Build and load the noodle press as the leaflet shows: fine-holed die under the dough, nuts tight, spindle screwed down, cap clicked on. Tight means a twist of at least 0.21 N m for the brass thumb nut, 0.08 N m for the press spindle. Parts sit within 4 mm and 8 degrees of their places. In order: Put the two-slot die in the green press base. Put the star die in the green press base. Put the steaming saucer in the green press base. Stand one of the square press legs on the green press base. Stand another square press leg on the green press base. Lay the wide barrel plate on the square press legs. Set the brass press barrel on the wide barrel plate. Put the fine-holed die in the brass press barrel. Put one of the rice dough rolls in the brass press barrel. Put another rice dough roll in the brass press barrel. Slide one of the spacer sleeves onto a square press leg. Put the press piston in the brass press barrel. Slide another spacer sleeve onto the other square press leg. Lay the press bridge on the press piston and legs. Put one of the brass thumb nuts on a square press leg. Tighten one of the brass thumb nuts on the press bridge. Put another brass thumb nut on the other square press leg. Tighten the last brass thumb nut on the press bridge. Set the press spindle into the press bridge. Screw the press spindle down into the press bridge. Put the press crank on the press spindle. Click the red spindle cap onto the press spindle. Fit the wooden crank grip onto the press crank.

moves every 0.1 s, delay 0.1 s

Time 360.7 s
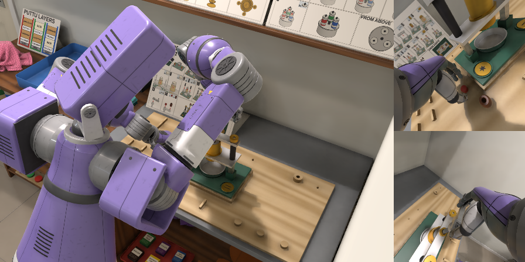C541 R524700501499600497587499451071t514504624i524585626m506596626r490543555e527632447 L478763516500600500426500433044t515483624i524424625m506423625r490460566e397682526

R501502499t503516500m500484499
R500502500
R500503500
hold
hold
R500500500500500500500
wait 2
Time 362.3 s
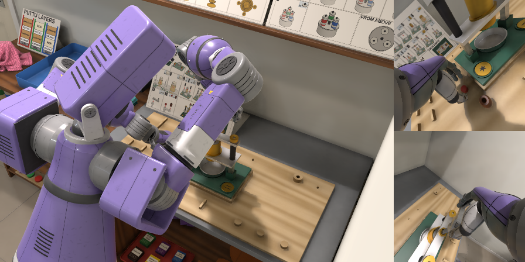C541 R524699501500600497588499452071t515504624i524585626m506595626r490543555e527632447 L478764516500600500426500433044t515483624i524424625m506424625r490460566e397682526

R501502500i500501500m500501500 L500510501t500495500i500504500m500505500
R500496500500500501500t501498500i500502500m500501500 L500510500t500496500i500504500m500505500
R501487500t501498500i500503500m500502500 L500507500t500496500i500504500m500505500
R503475498500499500500t500497500i500505500m500504500 L500503500t499496500i500504500m500505500
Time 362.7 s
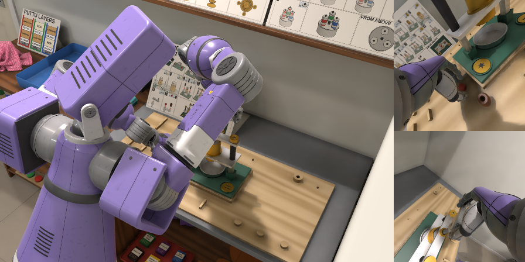C541 R524699501499600497587499451075t515502624i524585626m506597626r490543555e527632447 L478767516500600500426500433032t515477624i524430625m506430626r490460566e397685526

R508469495500497500500t500494500i500511500m500506500r500498505 Lt499496500i500504500m500506500
R522470487500493500500m500503499r500497506 Lt500496500i500504500m500506500
R536477478501488500500m500500499r500497507e521488462 Lt500496500i500504500m500506500
R545487472501485500500i500502499m500497499r500500506e528493452 Lt500496500i500504500m500506500
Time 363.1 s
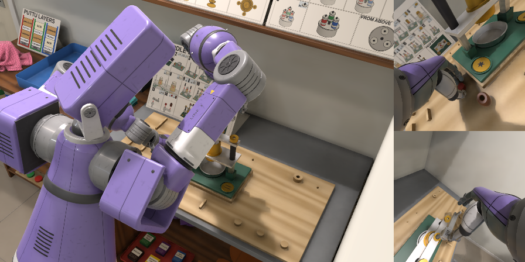C541 R529688498499600497589500455088t515496624i524596626m506602626r490541559e529628441 L478768516500600500426500433021t515473624i524435625m506437626r490460566e397685526

R549494470501482500500m500497500e531501448 Lt500496500i500504500m500506500
R551500469501479500500e533510444 Lt500501500i500504500m500501499
R549506470500479499500i500501500r500500501e534524444 L500500499i500504500m500500499
R550510469501478499500e534536442 L500493500t500500499i500505500
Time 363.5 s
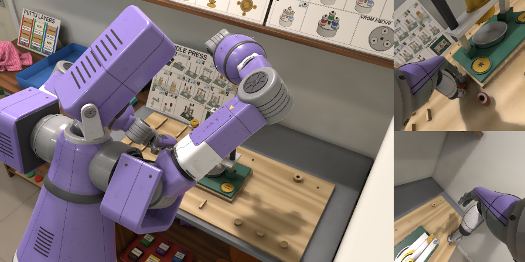C541 R548684486499600498598501479088t515495624i524598625m506599625r490541565e541627420 L478768516500600500426500433015t515471625i524440625m507442626r490460566e397685526

R549514470501478500500e529543443 L500482500500499500500i500505500
R548519470501479500500e522546446 L501465500t500493499i499501499m500503499
R546525471500481500500 L502452499500498501500t501486497i498503498m499505498r500500497e496468504
R539530476501484500500 L504443500t502484496i498504497m499506497e499462502
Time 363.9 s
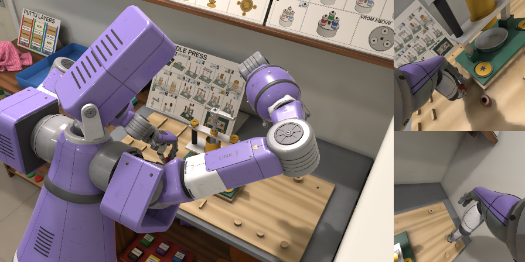C541 R568690474500600499599501511089t515495624i524598625m506599625r490540566e553644396 L478761516501600500426500432015t515472624i524443626m507442625r490460566e396681526

R531535481501487500500 L506439499500498500500t502484496i499507498m499507497r500500497e501461500
R520533488500491500500 L509437498500497500500t502484495i499509497m500508496r500500497e503461499
R509525495500495500500 L511440496500497501500t501482494i498510496m500509496r500500497e508464497
R503514498 L516438496500497501500t501480493i498511495m500510495r500500497e513463495
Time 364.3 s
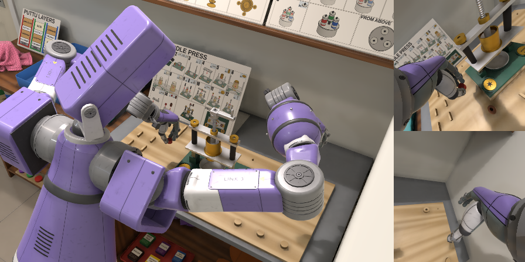C541 R582703465499600500596501529089t515495624i524598625m506599625r490540566e555656382 L480736515501600500429501430012t515469624i524442625m506442625r490460562e396665527

L520440495500497500500i498511496r500500497e516463493
L525444493500497500500t501483494i498509497m500508496
L529447491500497500500t501486496i498507498m500506497r500499497
L537452488499497500500
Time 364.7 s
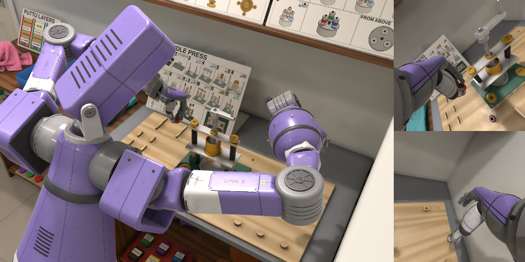C541 R582707465499600500595501531089t515495624i524598625m506599625r490540566e555657381 L488711513500600500432501427011t515469624i524442625m506442625r490460559e402650524

R500500501 L543457487500497500500t501486496
L548467485500497500500r500499499e548479480
L549477485
L541488488500499500500t501485495m499507497r499498499
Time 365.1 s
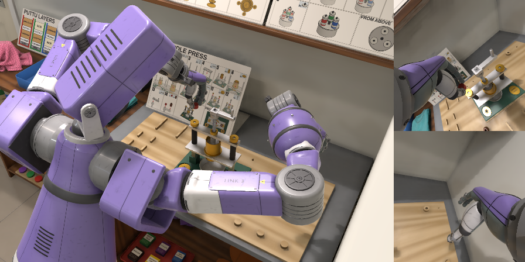C541 R582707465499600500595501531089t515495624i524598625m506599625r490540566e555657381 L505694507500600500435500424012t515469624i524442625m507442625r490459556e419641518

L528495492
L515499496t501483495i498509497m499508497
Lt501486496i499508497m500507497
hold
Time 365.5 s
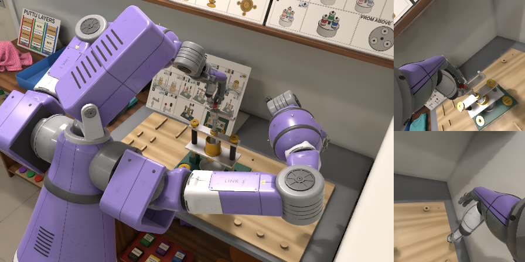C541 R582707465499600500595501531089t515495624i524598625m506599625r490540566e555658381 L518690503499600499436499423012t515469624i524442625m506442625r489457555e431640512

hold
hold
hold
L500501501501499500500
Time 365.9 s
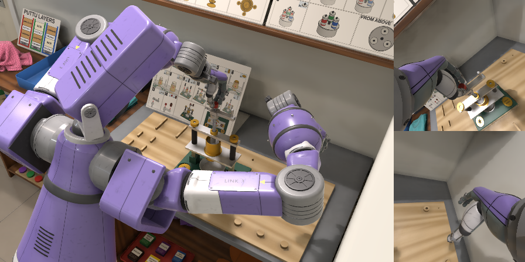C541 R582707465499600500595501531089t515495624i524598625m506599625r490540566e555658381 L518690503500600500436500423012t515469624i524443625m507442625r489457555e431640512

L501502501
L501503501
L501505500
L500506500
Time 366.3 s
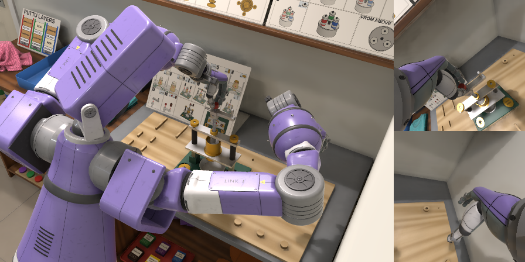C541 R582707465499600500595501531089t515495624i524598625m506599625r490540566e555658381 L518691504500600501437500423012t515469624i524443625m507442625r489457555e432640512

L500506500
L500505500
L500506500t501485495
L500506500t501486496
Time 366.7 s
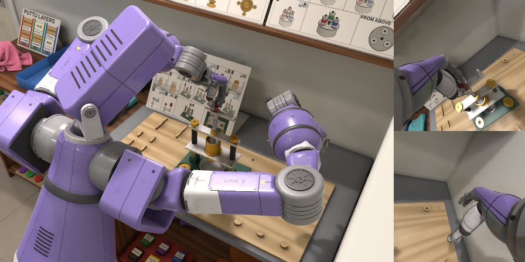C541 R582707465499600500595501531089t515495624i524598625m506599625r490540566e555658381 L518693504500600500437500423012t515469624i524443625m506442625r489457555e432641512

L500506500
L500507500t502483495
L500509500t502481494i498508497m499508497
L500511500t502479493i497509496
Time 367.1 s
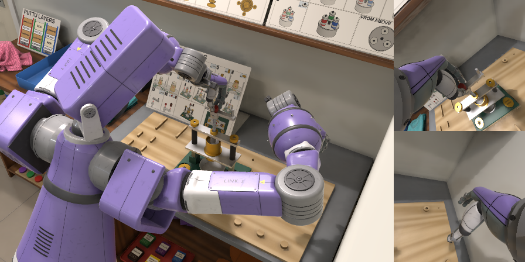C541 R582707465499600500595501531089t515495624i524598625m506599625r490540566e555657381 L518695504500600501437501423011t515469624i524443625m506443624r489457555e432642513

L500512500
L500512500i498509497m500509497
L500510501i499508497m500509496
hold
hold
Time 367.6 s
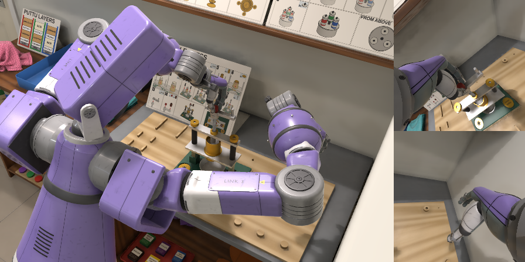C541 R582707465499600500595501531089t515495624i524598625m506599625r490540566e555657381 L518696504501600501437501423011t515469624i523444624m506443624r489457555e432643513

L499506500
L499501500
L499499500e500497499
L500498501e500495497
L500498500
